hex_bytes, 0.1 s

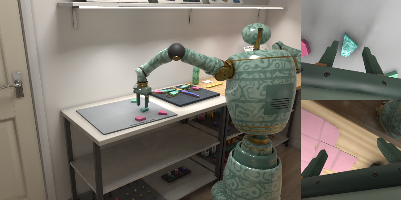R 941 485 2017, 0 100 0, -22 0 -98, 110. L -48 584 1612, 0 100 0, -77 0 64, 53. Base. Camera 638, 0 32 95, 100 0 0

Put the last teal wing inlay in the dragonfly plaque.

8008008008008008000008017F486E80080080083A800800800
